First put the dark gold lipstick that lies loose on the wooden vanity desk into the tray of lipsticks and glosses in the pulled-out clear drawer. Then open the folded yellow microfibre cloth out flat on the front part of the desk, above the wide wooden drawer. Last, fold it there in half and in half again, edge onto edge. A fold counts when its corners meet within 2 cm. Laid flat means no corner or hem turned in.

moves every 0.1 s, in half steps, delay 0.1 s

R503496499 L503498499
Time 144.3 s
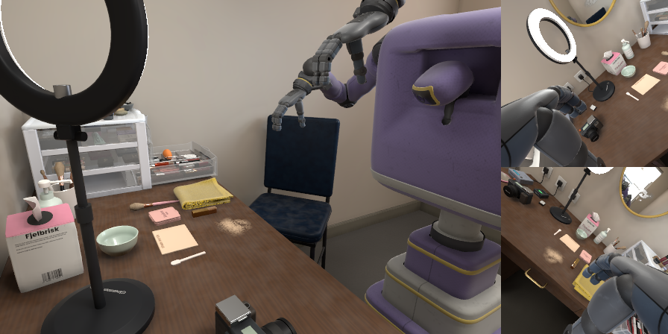C517 R533540495500600500412500452082t517489604i526592607m507592607e597522561 L543502397501600499588500547083t517511604i526408607m507408607e603467344

hold
R503498499
R500500500500498500500
R496504498499498497500e492506494
R495506498500496496500e488510492
R493506497500496496500e486510492
R492508494498494495500e484510491
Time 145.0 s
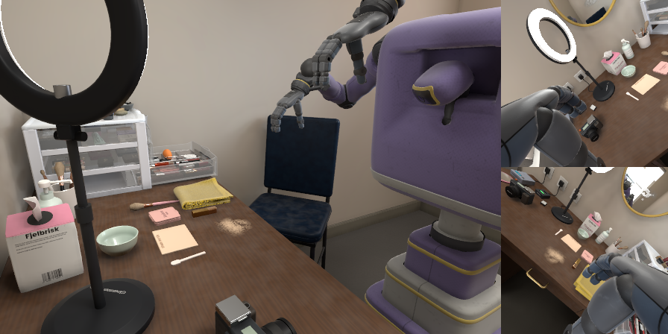C517 R532542495502600500413501450082t517489604i526592607m507592607e596523560 L543503397501600499588500547083t517511604i526408607m507408607e603467344

R490510493498494495500e483512488
R488510492498492495500e482514487
R487512490499490493500e478516486
R485514489497488492500e475516482
R484514486497488492500e472516479
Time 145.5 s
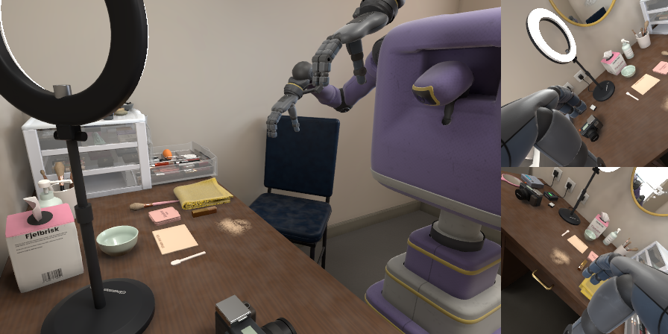C517 R528545493508600499417506444082t517489604i526592607m507592607e592527557 L543503397501600499588500547083t517511604i526408607m507408607e603467344

R483514484497486492500e469516477
R481514478495484491500e465516475
R480514476495482491500e462514472
R481512474495478491500e461512469
R480510471495476491500e459512468
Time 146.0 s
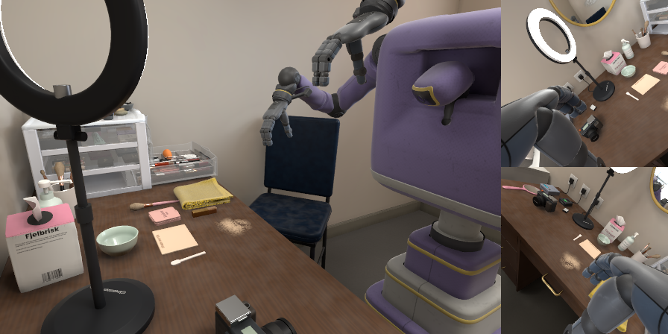C517 R523550488516599497426511433082t517489604i526592607m507592607e584531551 L543503397501600499588500547083t517511604i526408607m507408607e603467344

R479508469494476493500e456510467
R476506465493474492500e454506466
R477504463492474494500e453502463
R477500463494472495500
R478496461493470497500
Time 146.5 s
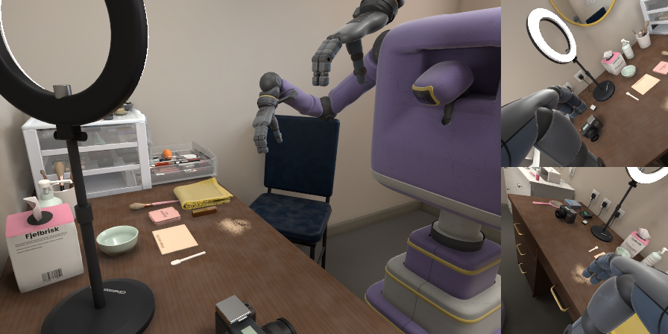C517 R516553479525597497445511417082t517489604i526592607m507592607e572533542 L543502397501600499588500547083t517511604i526408607m507408607e603467344

R474492460493470497500
R474488460492470499500e447486458
R474484462491468500500e447478463
R475480464493468501500e448474461 L504496500
R475476464493470501500e449472457
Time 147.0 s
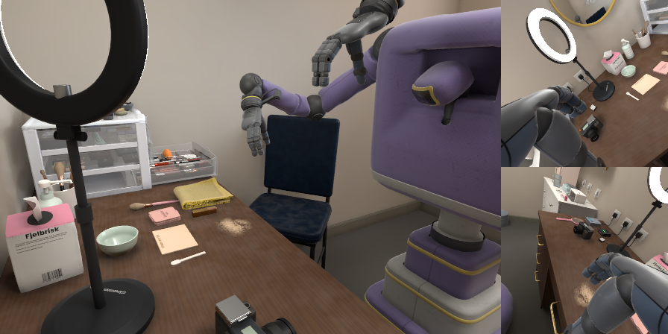C517 R509551469529596498472507404082t517489604i526592607m507592607e558530531 L543503397501600499588500547083t517511604i526408607m507408607e603467344

R475472464492470503500e451468458
R475468469493470506500e453462459
R473466472495472506500e456458460
R471462476495472506500e458454461
R472460479495474506500e460452462
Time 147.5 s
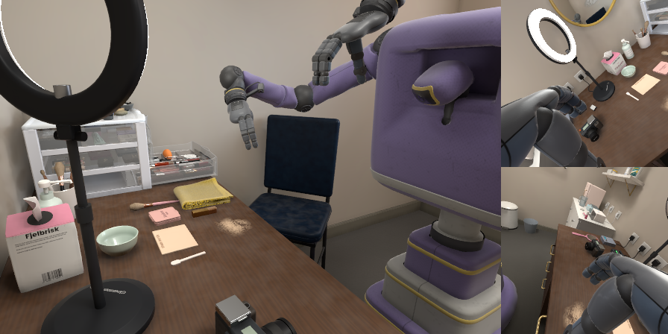C517 R501544460526597501501500400082t517489604i526592607m507592607e546520521 L543502397501600499588500547083t517511604i526408607m507408607e604467344

R473458481494476508500e463450466
R474456486495478511500e468448468
R471452491495480511500e471446467
R472450494495480511500e475444469
R475450497497482512500e477444472
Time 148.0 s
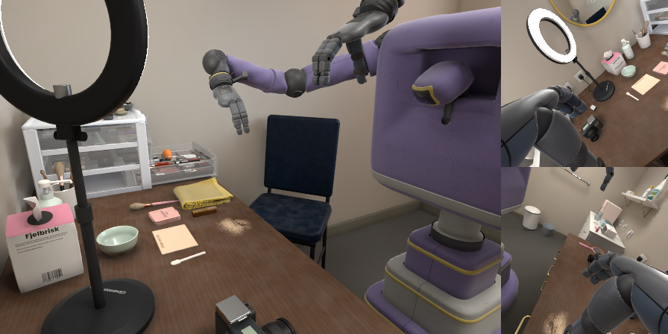C517 R492534456519598501523497403082t517489604i526592607m507592607e537506512 L543502397501600499588500547083t517511604i526408607m507408607e603467344

R475446502497484512500e481444474
R476444504497486512500e485444475
R477444507497488512500e488446477
R478444510496490514500e491448481
R481444513496492514500e492452483
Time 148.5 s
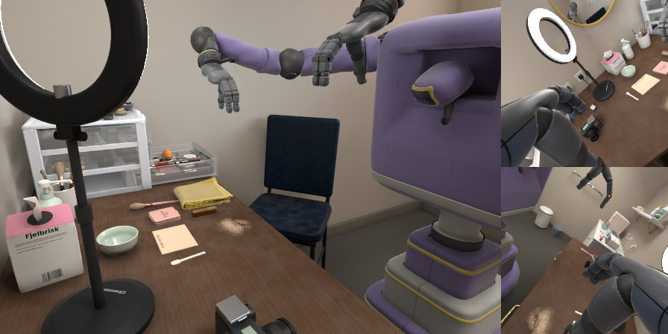C517 R484520457508600500538497408082t517489604i526592607m507592607e532492507 L543502397501600499588500547083t517511604i526408607m507408607e603467344

R483444514497492512500e498452481
R485448513497494512500e497458483
R487450514497496512500e498462486
R491454516498496510500e500462487
R492456514498496510500e502464486
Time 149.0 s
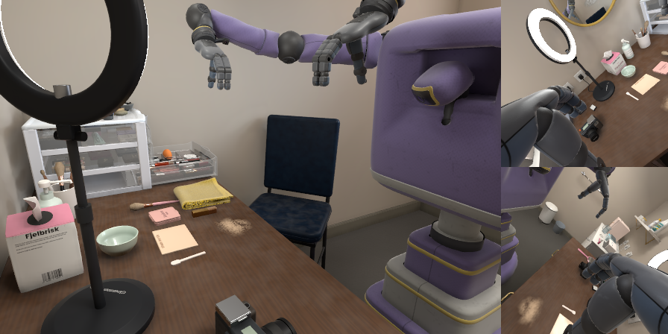C517 R477506460497600496544498410082t517489604i526592607m507592607e532480505 L543502397501600499588500547083t517511604i526408607m507408607e603467344

R494460513498496510500e503472488
R498466510499498508500e503474493
R499472508499498506500
R499476508498498505500
R502482505
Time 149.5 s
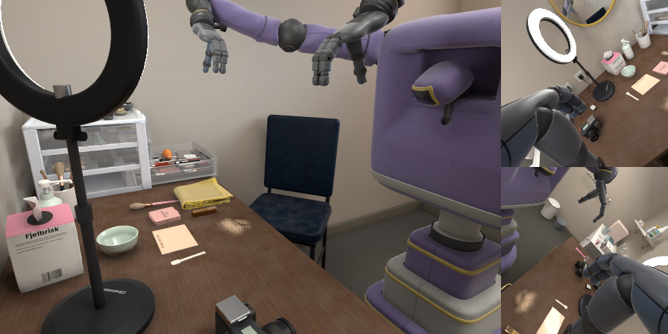C517 R474497464490599494547500412082t517489604i526592607m507592607e532472503 L543502397501600499588500547083t517511604i526408607m507408607e603467344

R505488502499500502500
R506494501501500503500
hold
hold
hold
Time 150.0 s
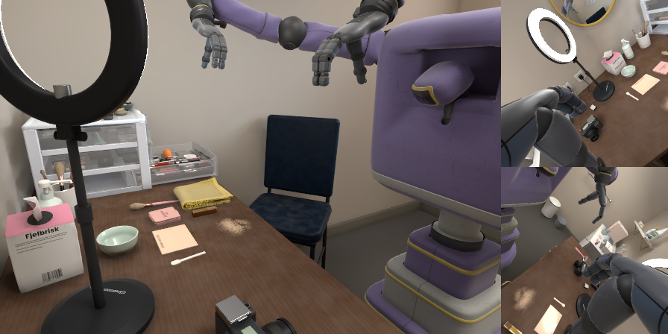C517 R474495465488599494547500412082t517489604i526592607m507592607e532471504 L543502397501600499588500547083t517511604i526408607m507408607e603467344

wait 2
R505504498 L503504499e496518500
R505512498 L503512499e495530498
R504520500e492532494 L503520499e490542498
R505524498e492544494 L503524499e488548497
R505538498501500498500e490552498 L503536497e488558497
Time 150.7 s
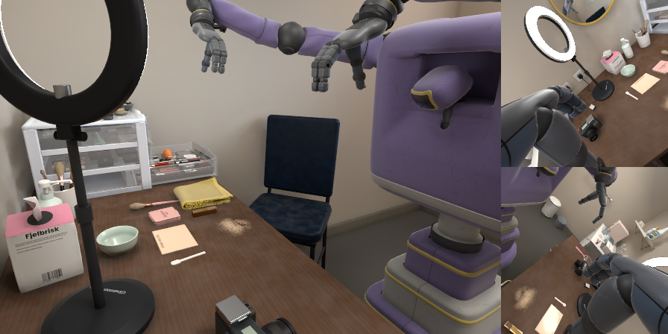C517 R474499465488599494548500412082t517489604i526592607m507592607e532474504 L543506397501600499588500547083t517511604i526408607m507408607e602472344

R504540500e490554502 L501538498e486562496
R504546500e489564504 L503548499e486568498
R504546500e489564504 L503548499e486566496
R505542498e490560502 L503544499e486560496
R505540498e489554500 L504538500e486556496
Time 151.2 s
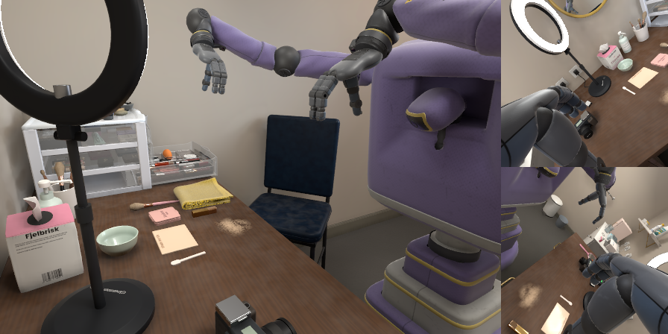C517 R473511465488599494547500412082t517489604i526592607m507592607e529491506 L543519397501600499588499547083t517511604i526408607m507408607e599489343

R505538498e489550500 L504536500e488552497
R504532500e490544498 L503532499e488546497
R504530500e490542498 L503532499e488544497
R504532500e490542498 L503532499e488546497
R504528500e490538498 L503528499e488542497
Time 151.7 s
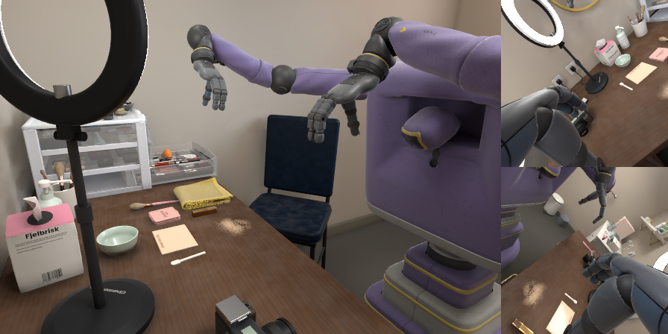C517 R473522464488599494547500412082t517489604i526592607m507592607e527505508 L543529397501600499588500547083t517511604i526408607m507408607e595502342

R503528499e490538498 L503528499501500498500e488542497
R503528497e490540498 L503530499e486542496
R503532497e490546498 L503534499e486546496
R504534500e489548500 L503534499e486548498
R504536500e489548500 L503536499e486548496
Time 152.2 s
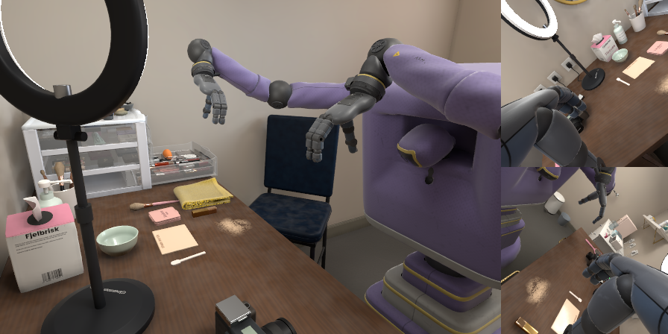C517 R473531464488599494547500412082t517489604i526592607m507592607e525517509 L543538397502600500588499547083t517511604i526408607m507408607e592514341

R504532500e488546497 L503532499e486546496
R503532499e488544497 L503532499e486540496
R504534500501500498500e487546499 L504534500e485536493
R504538500e487552499 L504540500e484536491
R503538499e487554499 L503540499e484534491
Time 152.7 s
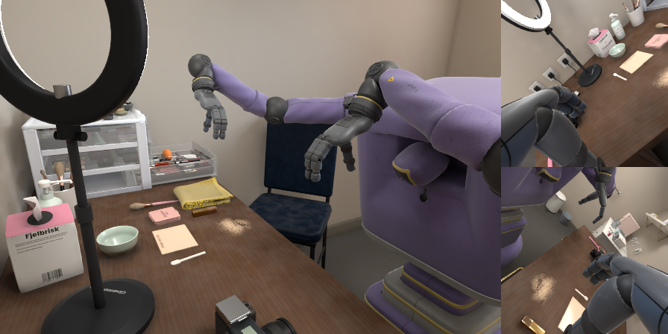C517 R473541464489599494547500412082t517489604i526592607m507592607e523530511 L543549397502600500588499547083t517511604i526408607m507408607e588525340

R503538499e487554499 L503538499e484532491
R504538500e487556499 L503540499e484532491
R504540500e487556499 L503540499e484532491
R503538499e487554499 L503540499e484532491
R504536500e487554499 L504538500e484532491
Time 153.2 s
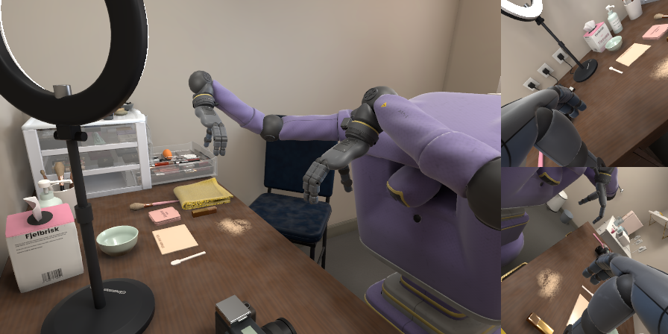C517 R473553464489599494547500412082t517489604i526592607m507592607e520546512 L542560397502600500588499547083t517511604i526408607m507408607e584534338

R504538500e487554499 L504538500e484532491
R504536500e487552499 L504536500e484530493
R503538499e487554499 L503538499e484530493
R503538499e487554499 L503540499e484530493
R504538500e487554499 L504540500e484530493
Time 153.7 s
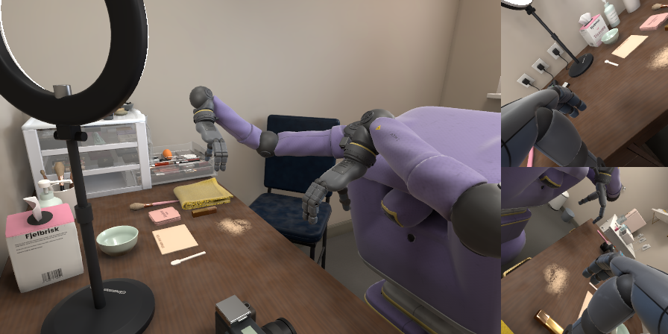C517 R473564464489599494547500412082t517489604i526592607m507592607e517560513 L543572397502600500588499547083t517511604i526408607m507408607e579542336

R506536501e487554499 L504538500e483530494
R506532501e486552496 L504532500499500502500e483530494
R504524500499500502500e485548493 L504526500e482526496
R504516500e485538493 L504518500e486520496
R504508500e490524493 L504510500e491514496
